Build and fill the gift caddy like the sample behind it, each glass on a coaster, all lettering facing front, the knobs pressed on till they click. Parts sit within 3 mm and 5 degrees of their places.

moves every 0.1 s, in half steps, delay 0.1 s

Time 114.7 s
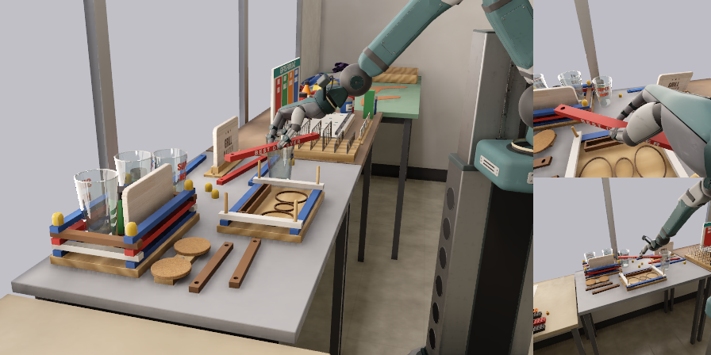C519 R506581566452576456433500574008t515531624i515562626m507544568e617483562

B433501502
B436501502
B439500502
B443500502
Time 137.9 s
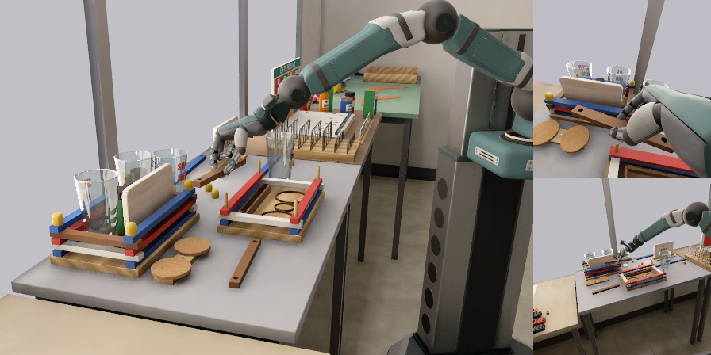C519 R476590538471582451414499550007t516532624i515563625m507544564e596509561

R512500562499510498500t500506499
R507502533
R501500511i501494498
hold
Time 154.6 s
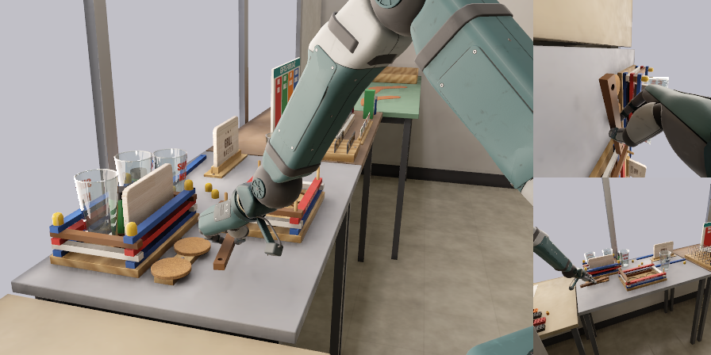C519 R478605466510571570401505509008t516530624i515562626m506544566e537494389

R466478398500484504500t500507498i501494498
R469482396499484503500t500508498i501493498m500500499
R474482396499484503500t500506499m500500498
R477482394499482503500t501507499
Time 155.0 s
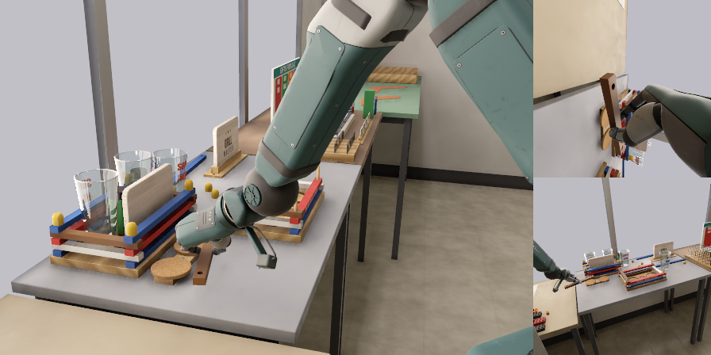C519 R472601447500571571400503498007t516531624i515562626m507544566e538487378

R482480393499482503500t501507498i501492498m500501498
R486482398497484504500i501493498
R492486415497486504500t501505498i501495498
R496490436499490503500t500504499m500499501
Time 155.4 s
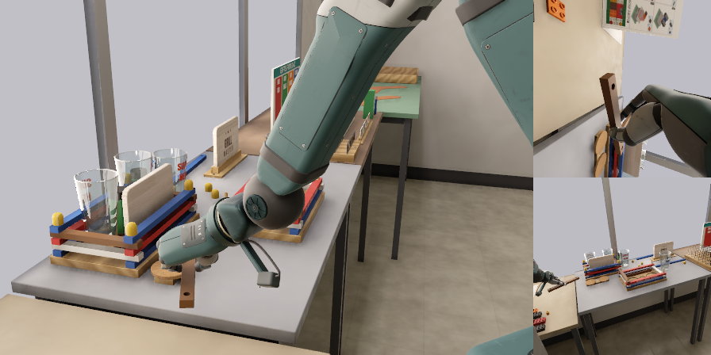C519 R469597425490571570401500485007t516531624i515562626m507545564e541482368

R497494465500494500500t500506499i501494499m500499502
Rt500508498i501492498m500500501
R499500498t500506499i500494499
Rt500505499
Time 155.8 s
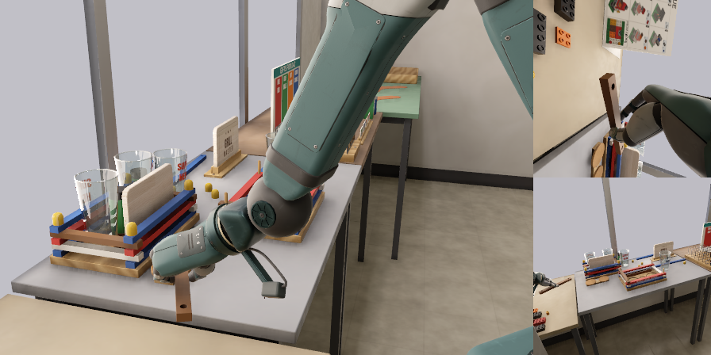C519 R468596419487571569402500482007t516531624i515562626m507545565e542480366

Rt501503499i501496499m500500501 B499500500
B497500503
Rt500503499m500499502 B492500508
Rt500504499 B485500512
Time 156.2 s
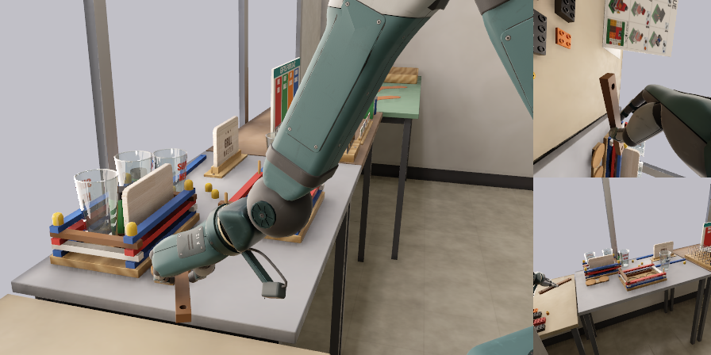C519 R468596417486571569402500480008t516530624i516562626m507544566e543480366

Rm500500502 B478500514
B473500516
Ri500496499 B468500521
R499500498 B462500526
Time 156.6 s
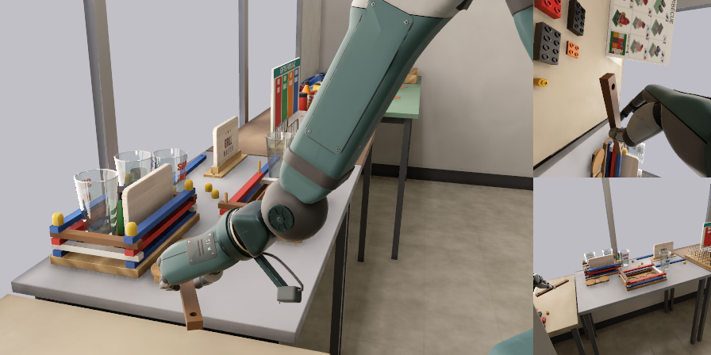C519 R473596412480571567404500472008t516530624i516562626m507544568e552480367

B457500531
B453500537
R499500498500500500500 B448499544
B444499549
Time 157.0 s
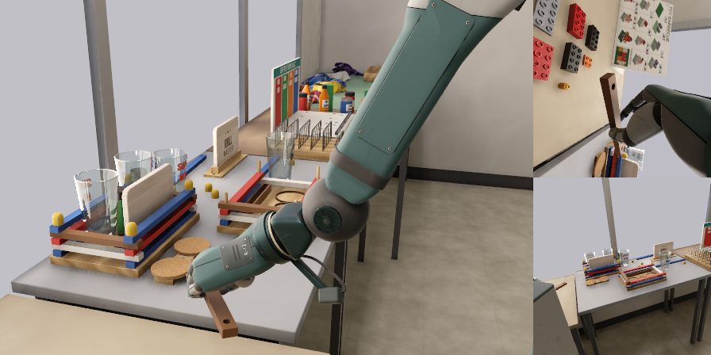C519 R484596407472571564408500460008t516530624i515562626m507544568e568481373

B440499553
B438498558
B435498563
B432497565
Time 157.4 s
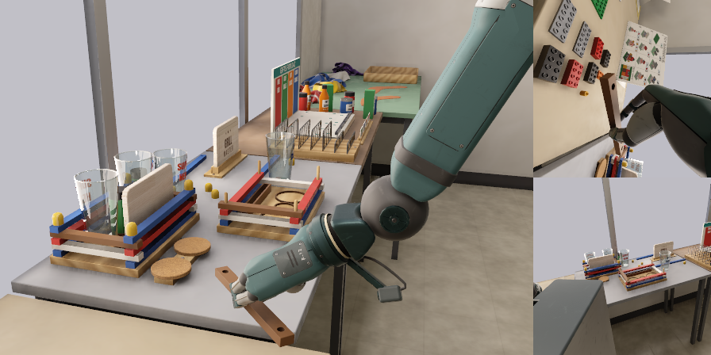C519 R498596402462571559416500446008t516530624i515562626m507544568e588481382

B429497568
R500498500 B428496569
B428496570
B428496570
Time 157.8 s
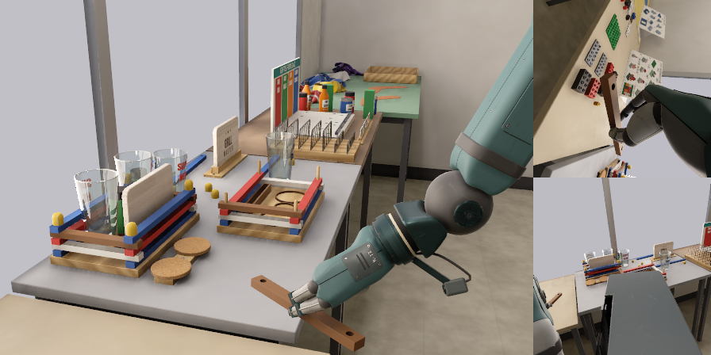C519 R519596398450571549430500428008t516530624i515562626m507544568e609480398

B428496569
B428496569
B429496568
B431496566
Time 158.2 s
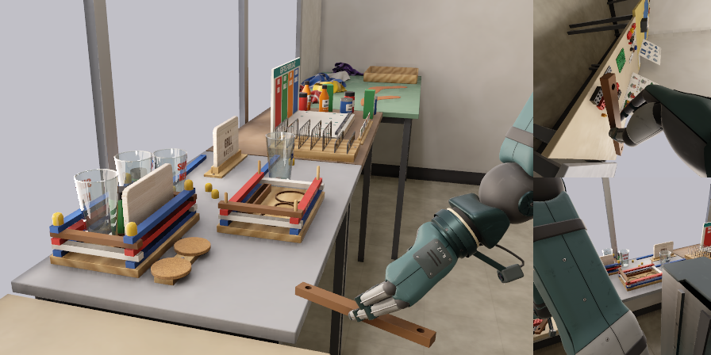C519 R536596399441571539445500417008t516530624i515562626m507544568e626480417

B433496563
B436496561
B440496557
R499502498500500500500 B443497553
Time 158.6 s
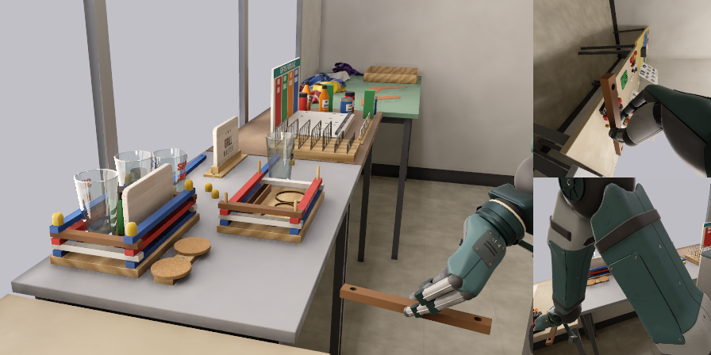C519 R553596402435571527462500408008t516530624i515562626m507544568e638480437

B446497549
B451497546
B456498541
R499500498 B461498535
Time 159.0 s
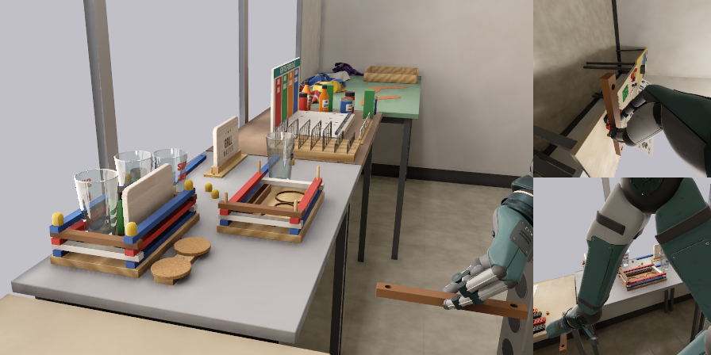C519 R567596408431571516478500403008t516530624i515562626m507544568e644481454

B466498531
B472498526
B478499519
B484499513
